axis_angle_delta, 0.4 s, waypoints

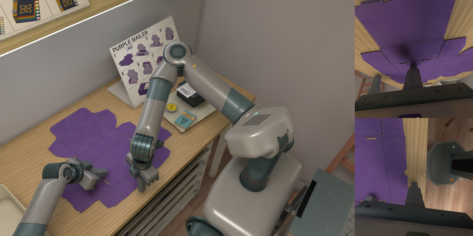R 398 8 21, 0 0 -100, -97 24 0, 0. L 557 46 19, -4 -67 -74, 100 -7 1, 0. Base. Camera 10 509 1097, 33 -60 -73, -81 -57 10

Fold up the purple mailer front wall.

right position: 0.2 0.0 -0.3; rotation: 0.95 0.05 0.30 0.1; gripper: 0.0
left position: 0.0 0.0 -1.9; rotation: 0.95 0.31 -0.05 1.4; gripper: 0.0
base: 0.0 0.0 0.0
